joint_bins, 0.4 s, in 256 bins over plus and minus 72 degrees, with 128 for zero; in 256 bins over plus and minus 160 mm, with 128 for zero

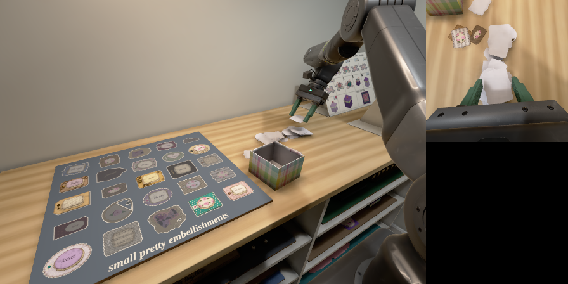R joints 36 69 33 24 96 -132, 609 -368 75, 1 50 -87, 100 7 5, 59. Torso joints 461. Base. Camera 84 320 403, 77 -41 -49, -48 -88 -1

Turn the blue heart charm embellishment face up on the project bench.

105 110 158 94 86 136 132 128 128 128 128
